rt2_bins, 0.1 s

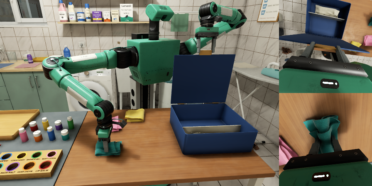R 413 -478 825, 0 0 -100, 88 -48 0, 39. L 411 118 1253, 21 -10 -97, -41 -91 0, 70. Base. Camera 1072 -630 1391, -82 42 -39, 45 89 0

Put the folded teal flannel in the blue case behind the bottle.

0 127 128 127 128 127 128 176 128 128 128 128 128 128 105 128 128 128
